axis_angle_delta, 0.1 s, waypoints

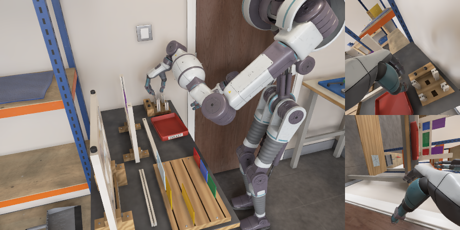R 299 -269 -20, 37 -63 -69, 86 52 -1, 119, tips 21 -14 152, 30 130 154, 6 130 154. L 584 -188 140, 0 -1 -100, -99 -13 0, 31, tips 21 -32 153, 30 -83 154, 5 -84 154. Base. Camera 642 1110 774, -9 -85 -53, -99 13 -4

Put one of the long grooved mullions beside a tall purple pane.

right position: 0.0 0.1 0.0; rotation: -0.87 0.46 -0.17 0.3; thumb: 0.0 0.0 0.0; index: 0.0 0.0 0.0; middle: 0.0 0.0 0.0
left position: -0.6 -0.8 -3.4; rotation: 0.73 0.53 0.43 0.4; gripper: 3.0; thumb: 0.0 0.0 0.0; index: 0.0 0.0 0.0; middle: 0.0 0.0 -0.1
base: -0.1 0.0 0.0
